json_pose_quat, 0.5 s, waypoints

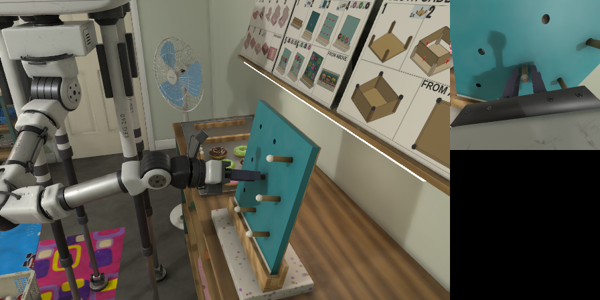R 583 493 1028, -7 97 -23, 81 19 55, 24. Base. Camera 1241 321 1430, -89 15 -44, 17 98 -2
{"arm": {"position": [0.583, 0.493, 1.028], "rotation": [0.308, -0.338, -0.706, -0.540], "gripper": 0.024}, "base": [0.000, 0.000, 0.000]}

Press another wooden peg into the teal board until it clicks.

{"arm": {"position": [0.555, 0.447, 1.034], "rotation": [0.301, -0.324, -0.730, -0.521]}}
